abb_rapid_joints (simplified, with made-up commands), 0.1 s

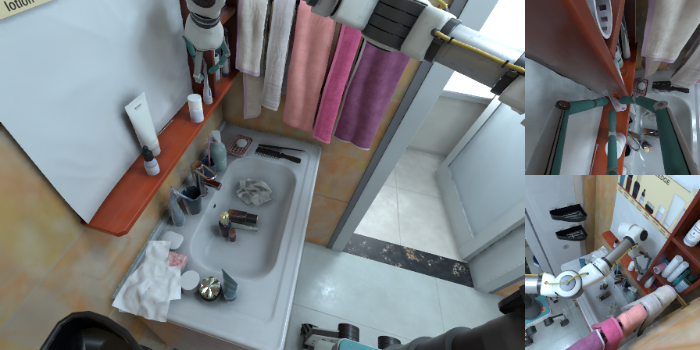R joints 93 37 -76 52 -128 91 34, 775 -431 517, 30 -43 -85, -84 30 -45, 22, tips 0 -16 199, 18 10 200, -14 8 199. Torso joints 508. Base. Camera 453 211 895, 13 -65 -75, -96 -27 6
MoveAbsJ [93.2,37.3,-76.4,52.0,-127.7,90.9,34.2], v10, fine, tool0;
g_MoveTo 22.4;
Set_thumb [0.0,-16.4,199.4];
Set_index [17.7,10.4,199.7];
Set_middle [-14.0,7.6,199.0];
Set_torso [508.3];
Set_base [0.0,0.0,0.0];

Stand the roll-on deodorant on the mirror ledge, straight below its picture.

MoveAbsJ [93.3,37.3,-76.4,52.1,-127.7,91.1,34.3], v10, fine, tool0;
g_MoveTo 21.7;
Set_thumb [0.0,-16.8,199.5];
Set_index [14.7,8.4,199.7];
Set_middle [-14.4,7.5,199.0];
